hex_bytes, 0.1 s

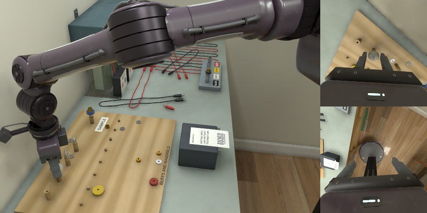R 461 312 857, 0 100 0, 95 0 30, 110. L -271 571 525, 0 100 0, -38 0 93, 41. Base. Camera 635, 1 58 82, 100 -1 0

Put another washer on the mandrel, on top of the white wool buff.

8008008008008008000008008007F9800800800A14800800800
